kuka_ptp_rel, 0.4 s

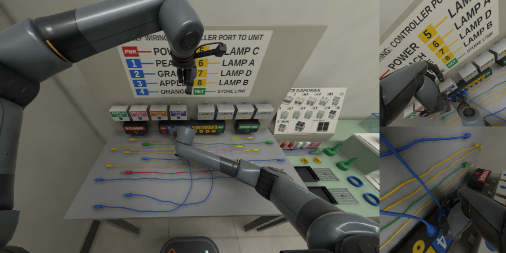R joints 41 20 -61 85 6 -54 -33, 653 30 55, 78 -34 -53, 14 92 -38, 1, tips 17 33 107, 25 56 108, 6 45 63, -14 43 56. L joints 103 50 -69 90 -103 86 -117, 562 -12 387, 0 0 -100, -100 0 0, 15, tips 17 -24 108, 26 -68 109, 6 -44 75, -13 -41 67. Torso joints 698. Base. Camera 129 -2 617, 72 -2 -70, -3 -100 0

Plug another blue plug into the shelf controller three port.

R: PTP_REL {A1 0.10, A2 0.23, A3 0.14, A4 -0.12, A5 0.35, A6 0.26, A7 -0.26}
R: GRIP(0.0)
L: PTP_REL {A1 0.01, A2 -0.07, A3 -0.01, A4 -0.08, A5 -0.01, A6 0.00, A7 -0.02}
L: GRIP(16.0)
